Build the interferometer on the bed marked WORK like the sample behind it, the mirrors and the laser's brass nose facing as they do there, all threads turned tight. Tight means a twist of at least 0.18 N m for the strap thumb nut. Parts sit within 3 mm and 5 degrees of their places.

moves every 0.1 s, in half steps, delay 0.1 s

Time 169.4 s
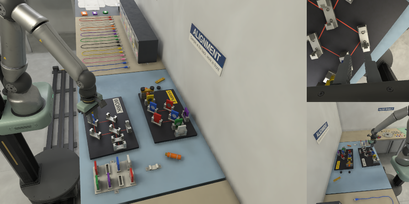C542 R446688417501600500441500420022e382573449

R540500403501534502500
R540502403498532501500
R542502404498532501500
R542502404500534500500
R540502403500534500500
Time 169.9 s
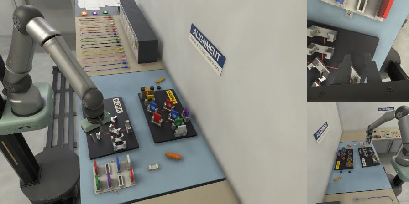C542 R458688390500600500418499443022e399582439

R540500403500532500500
R542502404499532498500
R540506405499532498500
R538510410500528500500
R528518432500516500500
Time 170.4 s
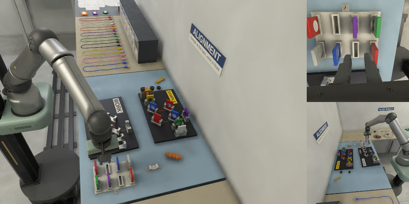C542 R468689363499600501405499470022e413597425

R518522458499506498500
R509514482499502498500
hold
R500500500
hold
R500502500
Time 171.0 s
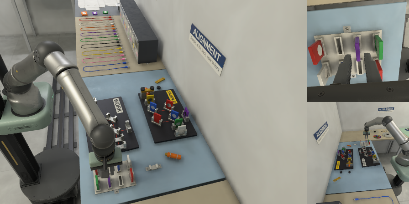C542 R471692357500600501404500473022e415602421

R500516500
R501530502
R500538500
R498536501
R500528500
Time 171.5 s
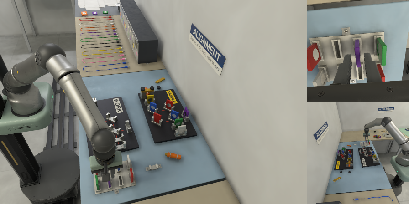C542 R471700357500600500404500473022e417604420

R501516502
R500508500
hold
hold
hold
R500500500500500500478
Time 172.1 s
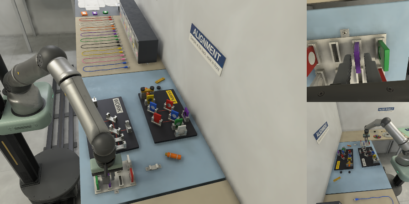C542 R471702357500600500404500473022e418605419

hold
hold
hold
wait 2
R501474502
R502448506
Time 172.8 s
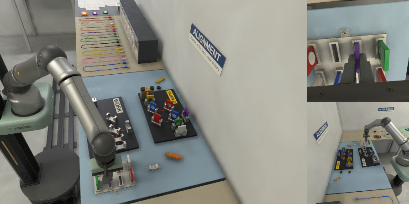C542 R471702357500600501404500473007e417604420

R504428524
R507424546500498500500
R511436570
R514458588500498500500
R517478596
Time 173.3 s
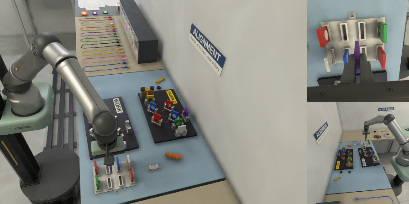C542 R473683373500600500404500472007e412593431

R516488600500498500500
R519498601500496500500
R517504602
R516508600501498502500
R516508600
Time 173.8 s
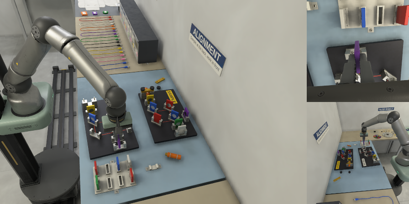C542 R478682398500600500405500470007e409587445

R518510599500496500500
R517510597
R515512590
R513518578502498499500
R509522552
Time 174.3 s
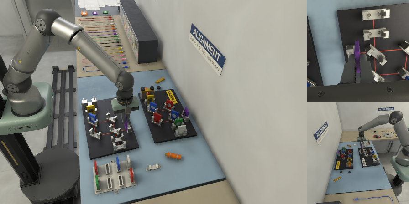C542 R483686424500600500405500467007e408586456

R506522530
R502514512500500500500
hold
R500498500
hold
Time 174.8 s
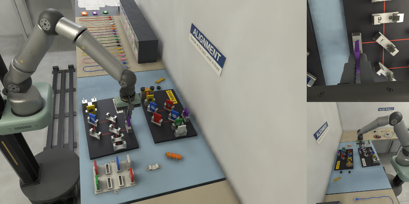C542 R484689430500600500406500467007e409587457

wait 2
R500502500
R501506502
R501510502498498501500
R500510500
R500508500
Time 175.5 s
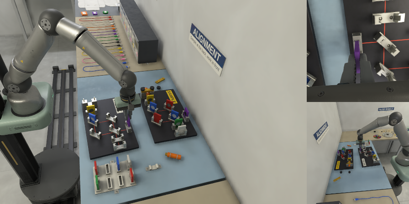C542 R484691431500600500406500466007e410587458

R500508500
R500510500
R500510500
R500510500
R500510500
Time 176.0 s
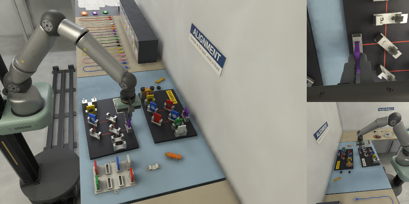C542 R484693431500600499406500466007e411588458

R500510500
R500508500
R500508500
R500508500
R500510500
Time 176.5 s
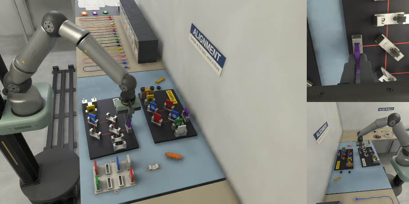C542 R484696431500600499406500466007e412589458

R500510500
R500506500
R500502500
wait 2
R500502500499500498515
hold
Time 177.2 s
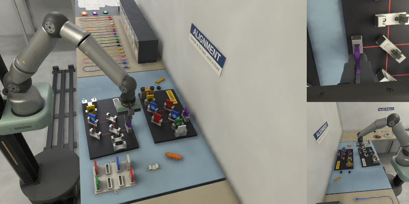C542 R484697431500600499406500466018e412590458

R500502500500500500500
hold
hold
hold
R501476497
R499456492
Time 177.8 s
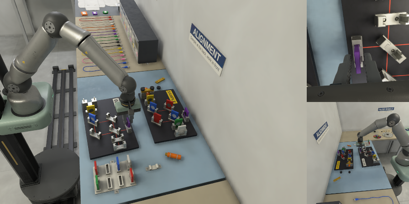C542 R484696430500600499406500466022e412589458

R495454466500502500500
R493464433
R492480412500504500500
R490492406
R490500406501504502500
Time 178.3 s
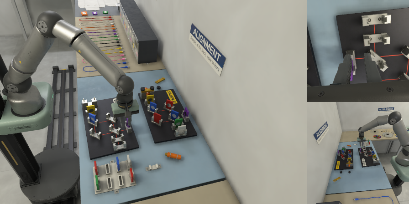C542 R482688412500600499405500468022e410588450

R490502406503504501500
R490502406500504500500
R490502406500504500500
R491506408500504500500
R491512415500504500500
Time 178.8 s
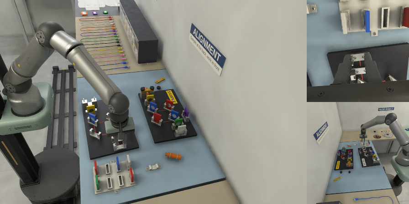C542 R478689384499600500404500472022e414593437

R492518437
R496522461
R499514484
hold
R500500500
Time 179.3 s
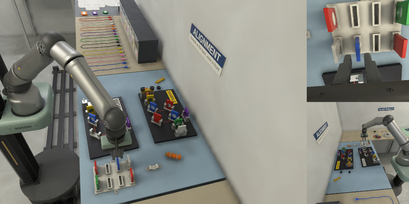C542 R477692376500600500404500473022e416597431

hold
R500504500
R500516500
R500530500
R500538500
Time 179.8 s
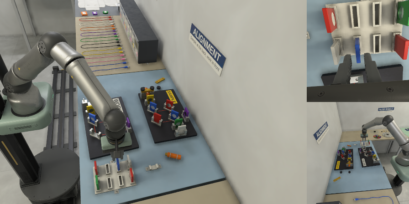C542 R477696376499600500404500473022e417599431

R500536500
R500526500
R500516500
R500508500
hold
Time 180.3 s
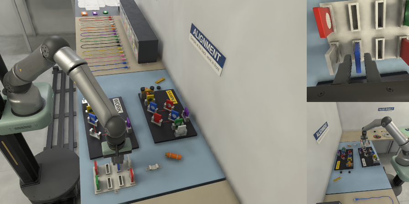C542 R477702376500600500404500473022e419601430

hold
hold
R500500500500500500478
hold
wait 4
R499474503
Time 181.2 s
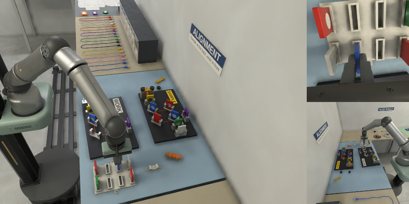C542 R477702376500600500404500473007e419601430

R498446507500496500500
R496434520500484500500
R493436536500472500500
R488450552500466500500
R486466566500464500500
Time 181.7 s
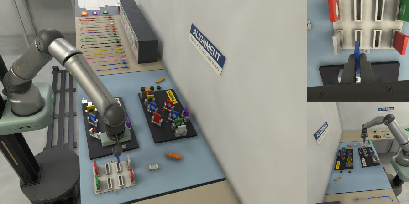C542 R476688382500600500409500459007e411591435

R486482572500462500500
R486492572500462500500
R484498573500464500500
R485500575500464500500
R485502575500464500500
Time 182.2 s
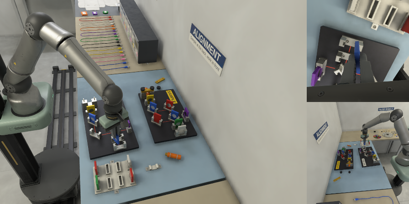C542 R472684404501600500432500427007e402583444

R486504574500464500500
R486508572500466500500
R485512568500470500500
R490518552500480500500
R494522532
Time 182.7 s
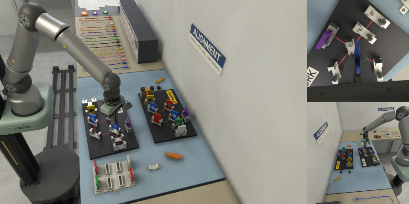C542 R468687422501600499455500411007e397579450

R498514513
hold
R500500500
hold
hold
R499504498501498502500
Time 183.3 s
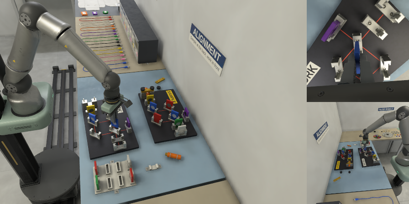C542 R468689425501600499456500410007e397579450

R499508498
R500510500
R500508500
R500508500
R500510500
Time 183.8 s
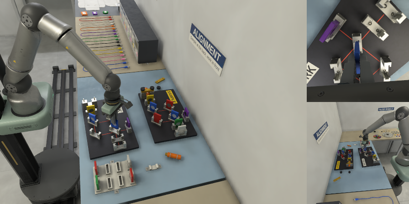C542 R468692425500600500457500410007e399580450

R500510500
R500508500
R500508500
R500510500
R500510500
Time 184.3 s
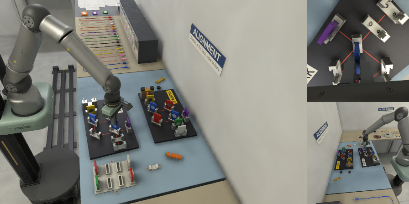C542 R468694425500600500457500410007e400581449

R500510500
R500510500
R500510500
R500508500
R500508500
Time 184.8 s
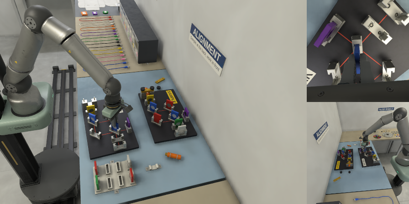C542 R468697425500600500457500410007e402582449

hold
hold
R500502500500500500515
hold
hold
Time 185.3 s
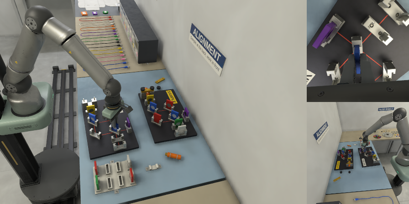C542 R468698425500600500457500410022e402582449

hold
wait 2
R500496500
R500484500e500482500
R500468500e500464500
R500456500e497456499
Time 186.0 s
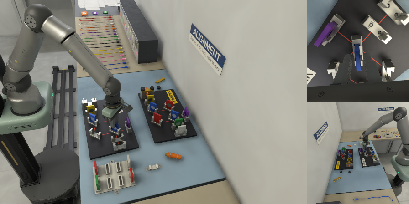C542 R468694425500600500457500410022e402578449

R500448500e494456500
R500454500e496458501
R500460500e500460500
R500462500e500460500
R500462500e502460499
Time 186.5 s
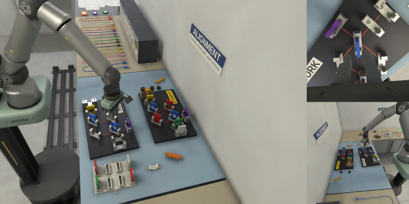C542 R468681425500600500457500410022e401566449

R500474500e506464500
R500490500e506482500
hold
hold
hold
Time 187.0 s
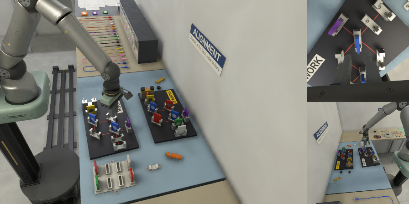C542 R468678425500600500457500410022e402562449

hold
B500499500
B500490500
B500476500
B500461500
B500453500
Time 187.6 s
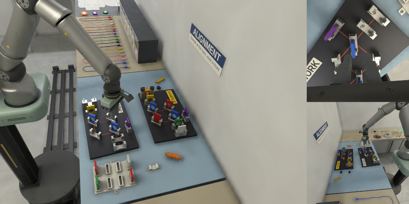C542 R470678416500600500457500410022e404562440

B500453501
B500462501
B499477500
hold
hold
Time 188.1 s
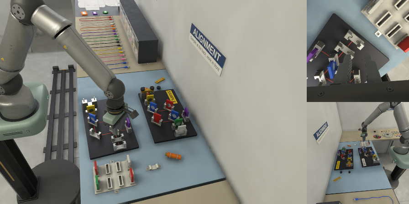C542 R475678399500600500457500410022e409562423

hold
hold
hold
hold
R508504485500484500500
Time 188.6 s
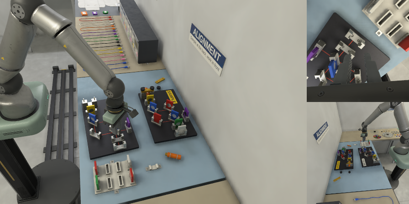C542 R475678400500600500457500410022e409562424

R515510470500464500500
R518512465500452500500
R517508469500444500500
R516508472500442500500
R515510470500442500500
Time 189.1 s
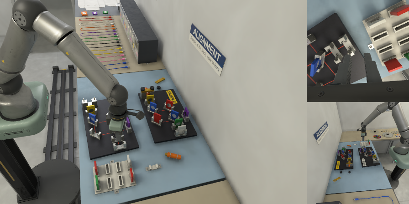C542 R479680391500600500502500400022e413566416

R515508470500442500500
R513508470500442500500
R514508472500442500500
R516508472499440498500
R516508472499440498500
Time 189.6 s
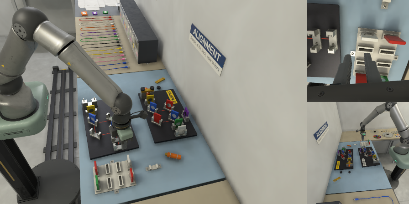C542 R483683383500600500556500417022e415570407

R516508472500442500500
R516510472500442500500
R515510470500442500500
R513510470500442500500
R514510472500442500500
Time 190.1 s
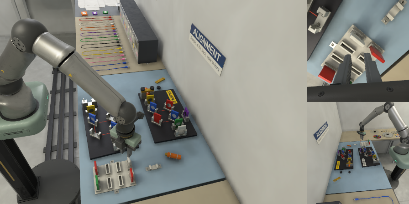C542 R488686374500600500594500466022e417575398

R516510472500440500500
R516512472500440500500
R513514470500442500500
R514516472499444498500
R513522475499458498500
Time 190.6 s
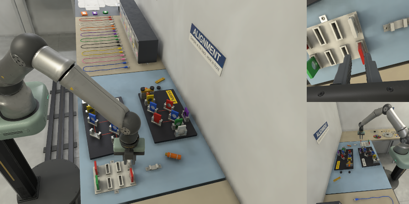C542 R492689366500600500598500520022e418582389

R511524477500476500500
R506518487500490500500
hold
hold
hold
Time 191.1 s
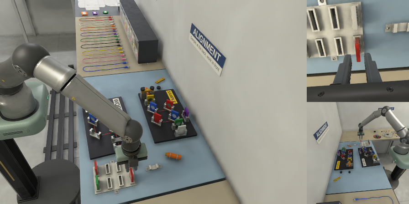C542 R493692364500600500596500527022e419585386

R500516500
R500532500
R502538499
R500536500
R500528500
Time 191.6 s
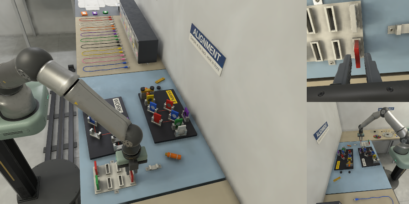C542 R493701364500600500596500527022e422589385

R499516498
R499508498
hold
R500500500
hold
R500500500500500500478
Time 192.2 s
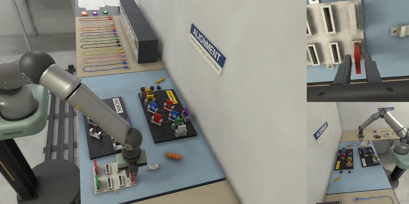C542 R493702363500600500596500527022e423590384

R500500500
hold
hold
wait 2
R500472500
R498444501500502500500
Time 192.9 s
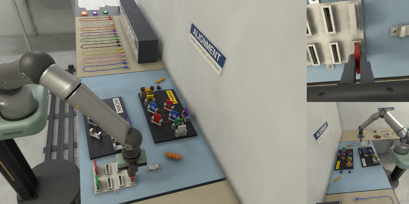C542 R493700363500600500596500527007e422589385

R492424509500514500500
R487416517500528500500
R477428526500544500500
R467450534501556502500
R463468542501562502500
